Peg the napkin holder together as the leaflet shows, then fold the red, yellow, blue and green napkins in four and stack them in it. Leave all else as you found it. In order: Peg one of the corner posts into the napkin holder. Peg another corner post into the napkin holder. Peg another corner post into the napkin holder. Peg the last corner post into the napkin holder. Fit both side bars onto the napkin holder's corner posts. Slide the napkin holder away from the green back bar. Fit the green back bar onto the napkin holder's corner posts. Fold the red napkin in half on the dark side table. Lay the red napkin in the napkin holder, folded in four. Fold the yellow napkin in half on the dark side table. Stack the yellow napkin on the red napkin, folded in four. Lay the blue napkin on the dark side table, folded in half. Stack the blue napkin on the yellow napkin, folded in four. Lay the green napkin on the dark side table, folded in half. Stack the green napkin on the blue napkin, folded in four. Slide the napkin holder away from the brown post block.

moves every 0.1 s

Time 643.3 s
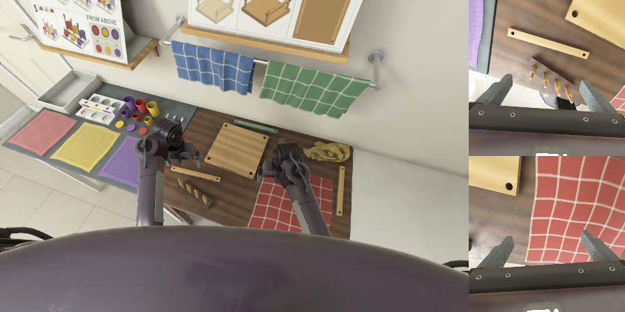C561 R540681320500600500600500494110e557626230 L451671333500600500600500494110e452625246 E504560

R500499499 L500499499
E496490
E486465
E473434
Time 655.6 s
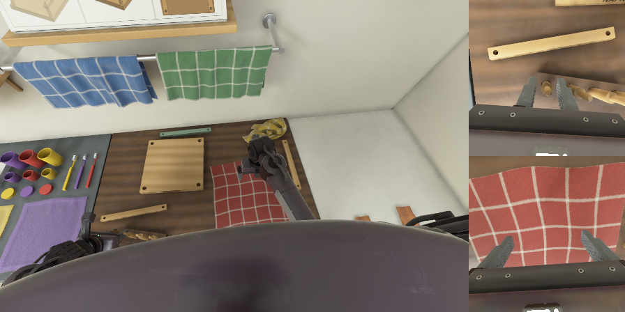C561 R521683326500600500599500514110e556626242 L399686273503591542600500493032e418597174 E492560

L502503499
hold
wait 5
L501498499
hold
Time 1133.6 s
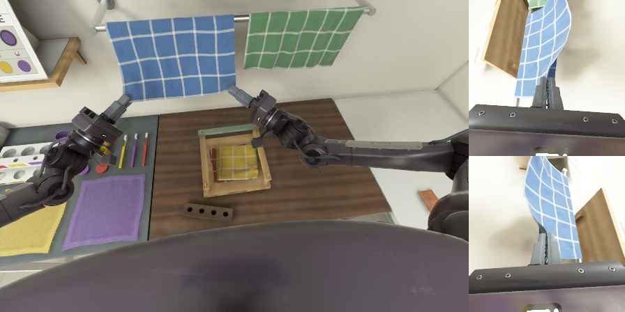C561 R497595355421478557505405469002e611574286 L429595346560478577496595531002e371565231 E492560

R501476499e500478500 L501476498e500479501
R501471499e501475500 L501471499e499476499
R501472498e501476500 L501472499e500476500
R501477499e500478501 L501477499e500479502
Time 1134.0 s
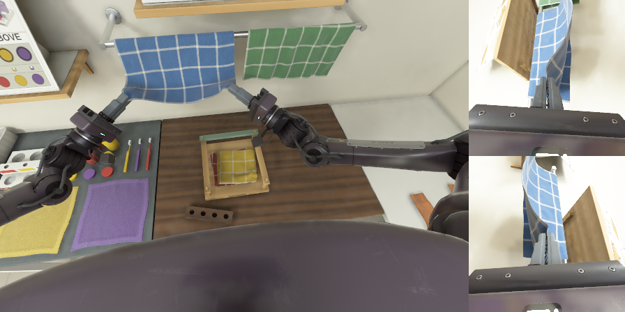C561 R497594355421478557504405469002e612574285 L429594346560478577496595531002e371565231 E492560

R501480499e499480501 L501479499e500481502
R500480499e499480501 L501480499e500481501
R500479499e499479501 L501479499e500480501
R501478499e499479501 L501478499e500480502
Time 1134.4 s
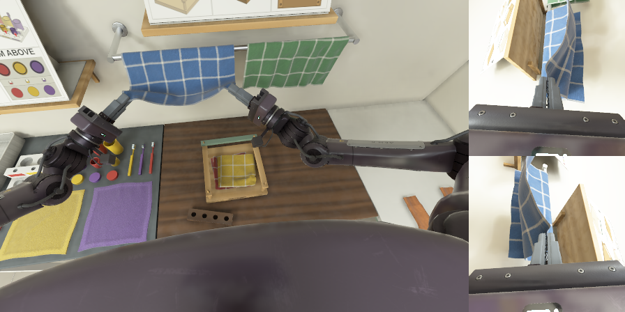C561 R497594355421478557505405469002e612573285 L429594346560478577496595531002e371564230 E492560

R501478498e500479501 L501477498e500480501
R501479498e500480501 L501479498e500481501
R501480499e499481501 L501481499e500482502
R501484499e498482501 L501484499e501484503
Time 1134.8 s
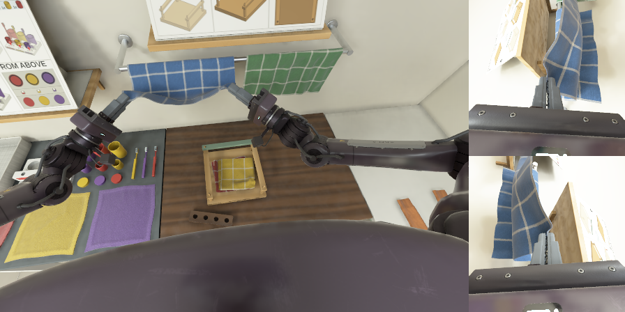C561 R497594355421478557504405469002e612574285 L429594346560478577496595531002e371565231 E492560

R501491499e497487502 L500490499e501488503
R501497499e499495501
hold
L501498499
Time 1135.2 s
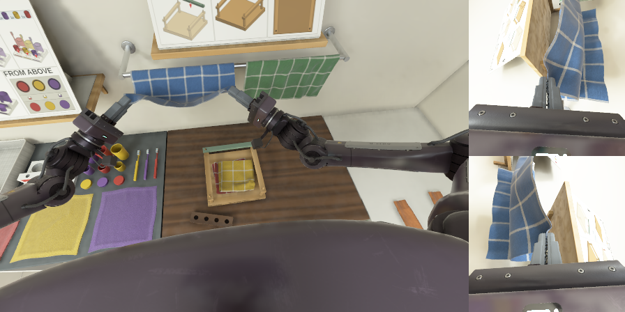C561 R497596355421478557504405469002e611575286 L429596346560478577496595531002e371566231 E492560

R501498499500500500500
hold
R501498498499500500500 L501499498499500500500
R501499496497500499500 L502500496497500500500
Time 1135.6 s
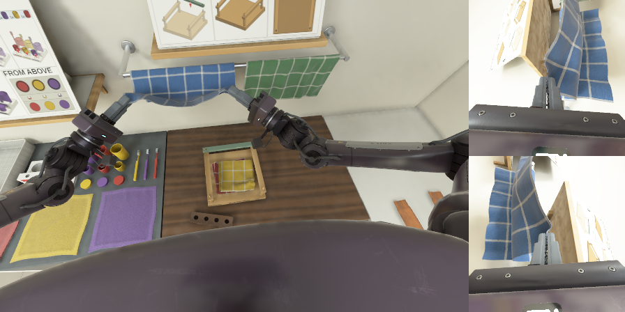C561 R497596355420478557504405469002e612575285 L429595345560478577496595531002e371566231 E492560

R502500493494500499500 L502500493494500499500
R503501490491500499500 L503500490490500499500
R503501487488501498500 L504501487488500499500
R503501486486501498500 L504502486487500498500
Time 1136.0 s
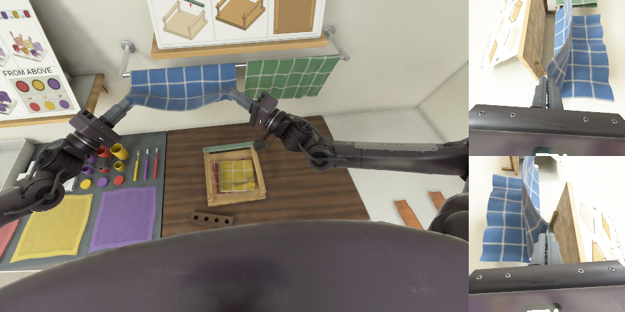C561 R498596352421488559502402483002e615572282 L430596342560488579497598517002e370560226 E492560

R503502486486500498500 L503503486486499498500
R503503487487500498500 L503502487486499499500
R503502487487501498500 L503502487487500499500
R503502486486501498500 L503502486487500498500
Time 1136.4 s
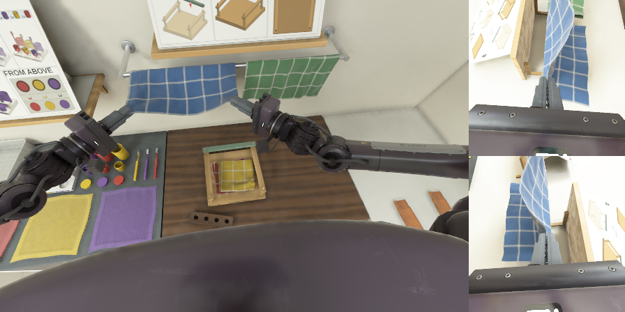C561 R499598347421501561500400501002e619567278 L431597337559501581500600499002e369553219 E492560

R503502486486500498500 L503502486486500498500
R504502486487500498500 L504502485486500498500
R504502486487500498500 L504502485487499498500
R503502485487500498500 L504502486487499498500
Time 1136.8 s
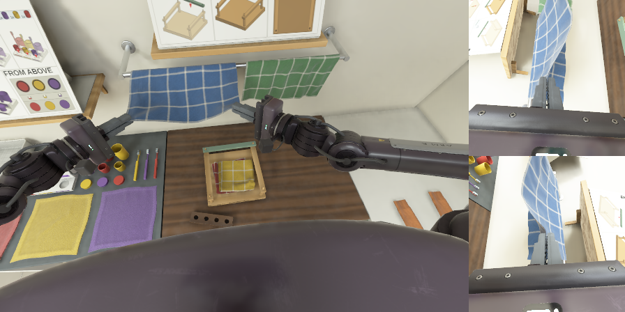C561 R500599341422517560496403524002e623563274 L432599331558518579503597476002e370547213 E492560

R503501486487501498500 L503502486487500498500
R503502486487501498500 L503502486487500499500
R503502485486500498500 L504502485486500499500
R503502485486501497500 L504501485486499499500
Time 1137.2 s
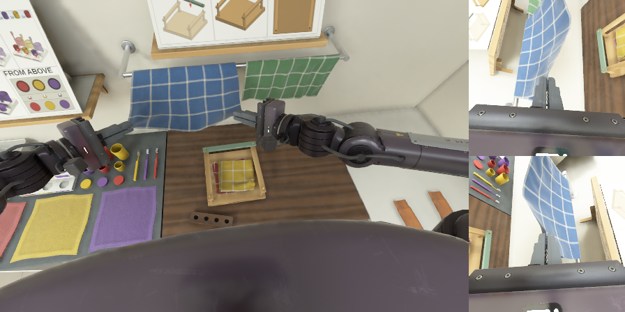C561 R501600335423530556494409540002e625559271 L433600326558530575506591459002e372541208 E492560

R503501485487501497500 L504502486487499499500
R504502486487501496500 L504502486487499500500
R504502486487501496500 L504501485486499500500
R504501485487502496500 L503502485486498500500
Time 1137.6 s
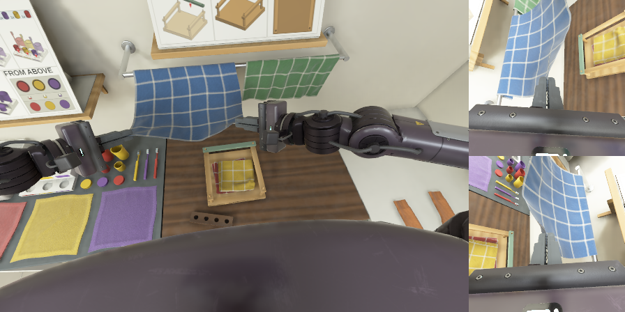C561 R503601329426546549491421560002e625556270 L434601319557546568508579439002e373538205 E492560

R504502485487502496500 L504502485487498500500
R504502485487501496500 L504501485487498500500e501503498
R503501485487501496500 L505501485486499500500
R504501485487502496500 L504501486486499500500
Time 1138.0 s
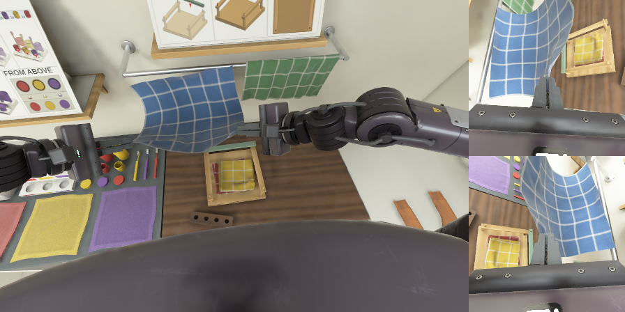C561 R504602323430559540488435575002e624555272 L436602313555559559510565425002e374538203 E492560

R504501486487502496500e496491511 L504502486487499500500
R504501485487501496500e494492511 L505501485487499500500
R505501485487501496500 L505500484486498500500
R505502484487502496500 L504500484486498501500
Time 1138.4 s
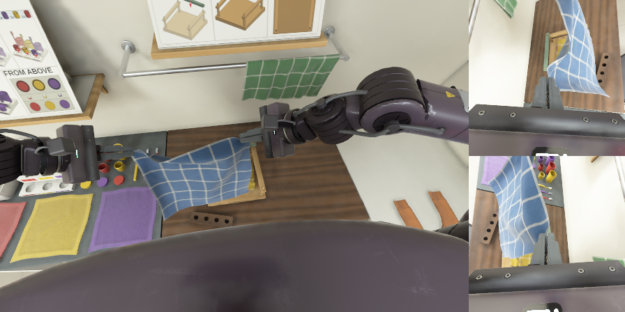C561 R506603317435570529487451586002e623552275 L438603307554570547512548413002e373539204 E492560

R504500485488502496500 L504501485487499501500
R503500488490501497500 L503501489490499500500
R502500492493501498500 L502500492494499500500
R501500496 L502499496497500500500
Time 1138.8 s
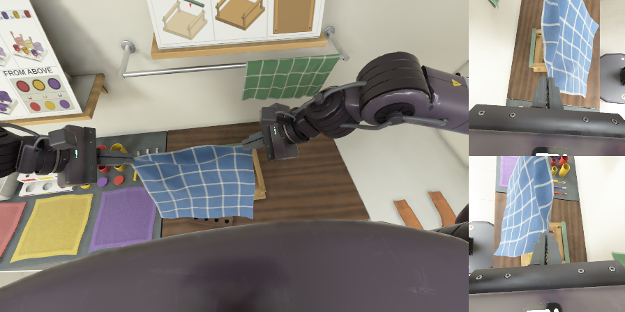C561 R507603312439577520487466593002e621551278 L439603302553577536513535407002e372541207 E492560

hold
hold
L500500498
hold
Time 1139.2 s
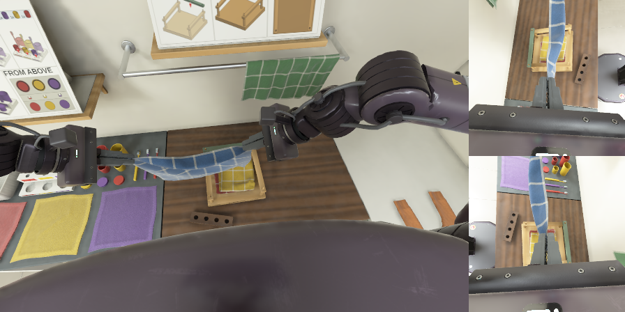C561 R507603312439577520487466593002e621551279 L439603302553577535513534407002e372541208 E492560

hold
L501499499 B500498499
B502491493
B504480484
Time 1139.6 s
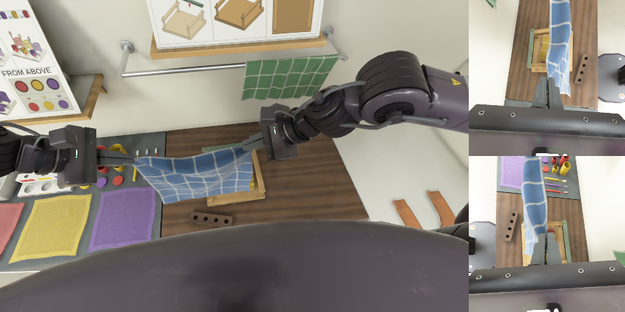C561 R507603312440577520487466593002e623551279 L439603302553577536513534407002e373541208 E492560

B505468476
B506458469
B508451462
B509445458
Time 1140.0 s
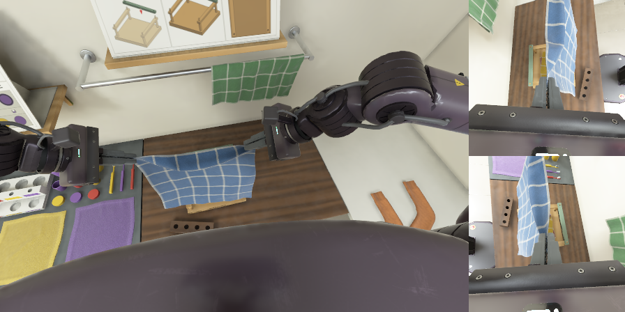C561 R508603312439577520487466593002e623551277 L440603302553577535513534407002e373542209 E492560

B508442456
B508442456
B508444457
B508448459
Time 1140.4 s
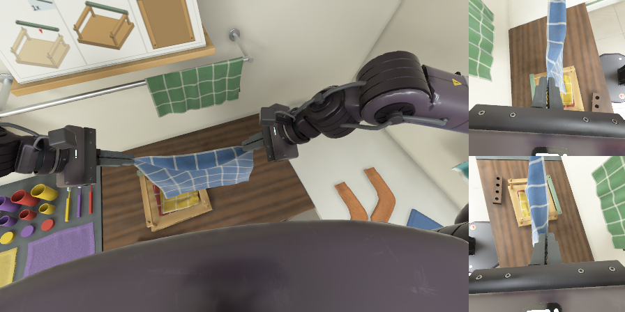C561 R507603311439577520487466593002e621551278 L439603301553577535513534407002e372541207 E492560

B507454464
B506461470
B505471478
B503482486
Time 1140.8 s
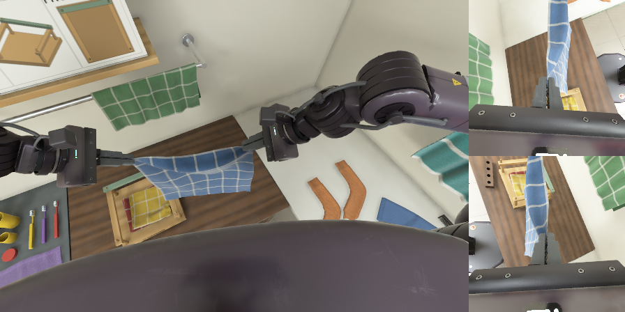C561 R507603311439577519487466593002e621551278 L438603301553577535513534407002e371541208 E492560

B501493494
hold
hold
hold
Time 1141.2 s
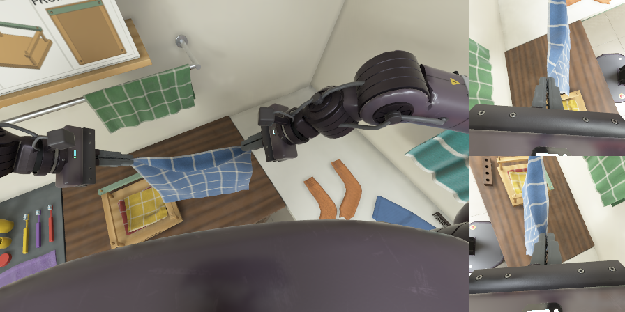C561 R507603311439577520487466593002e621551279 L438603302553577536513534407002e372541207 E492560

hold
hold
hold
hold
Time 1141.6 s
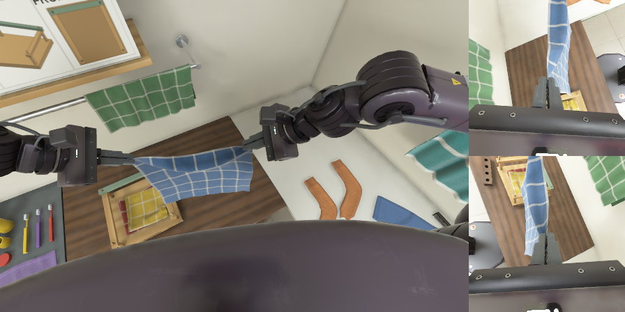C561 R507603312439577520487466593002e621551278 L439603302553577535513534407002e372541208 E492560

hold
hold
R499499505500499500500 L500499503500499500500
R500500513501498500500 L501499508500498501500
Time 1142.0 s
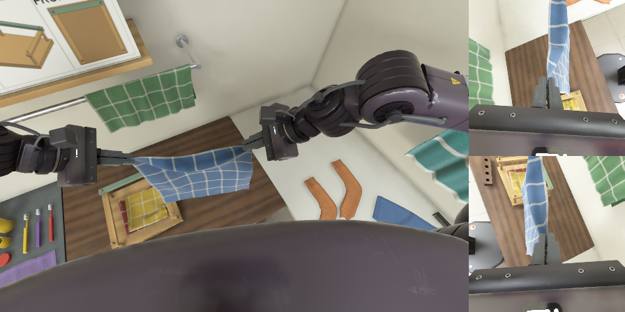C561 R507603313439577519486466593002e621551279 L439603303553577536514534407002e372541209 E492560

R499500521501497499500 L501500513501496502500
R499500526501497499500 L502500517501495502500
R498499528502497499500 L501500517501495502500
R498499527502496499500 L500499517501495502500
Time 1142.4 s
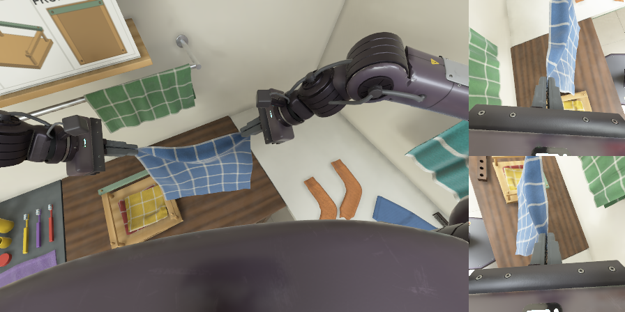C561 R506603322439577518482465592002e618551284 L439603309549578539518535408002e370546215 E492560

R498499526502496499500 L500499516501495502500
R499499526502496499500 L501499516501495502500
R499499527502497499500 L501499516501495502500
R499499528502497499500e489495515 L501499517501495502500
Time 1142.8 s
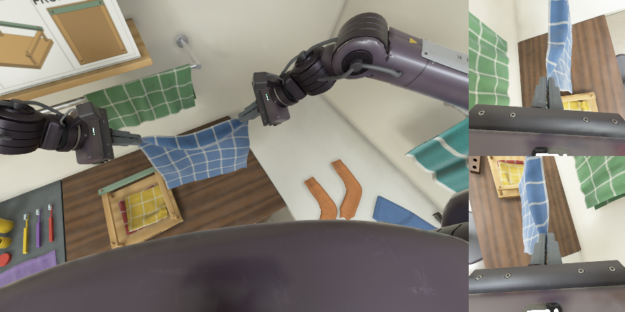C561 R505603336440578516475463589002e613551290 L439603317543579544525537410002e369552224 E492560

R498499528502496499500 L501499518501494502500
R498498528502496499500 L501499517501494502500
R498499528502496499500 L501499517501495502500
R498499527502496499500 L501499517501495502500
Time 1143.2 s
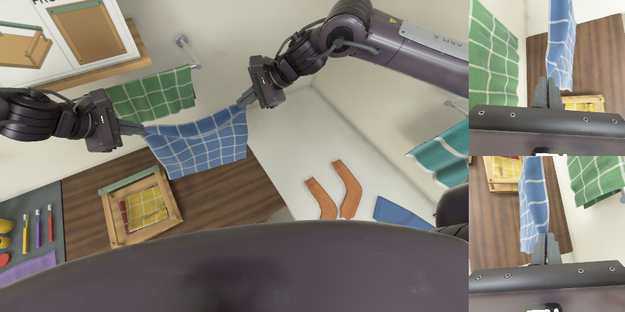C561 R504603349440579514469461587002e607549296 L439603325537579548531539413002e370557233 E492560

R498499526502497499500 L501499516501495502500
R499499527502497499500 L500499516501495502500
R499499527502496499500 L501499516501494502500
R498499527502496499500 L501499516501494502500
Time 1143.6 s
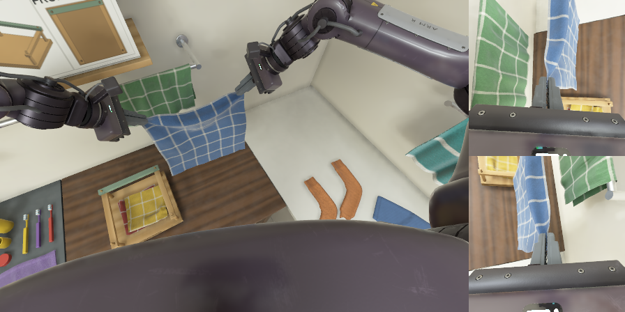C561 R503603361440579512463459584002e600548302 L439603333531580552537540416002e372562241 E492560

R498499527502497499500 L500499516501495502500
R498499525502497499500 L501499516501495502500
R499499519502497499500 L501499512501496502500
R500499512 L501499507
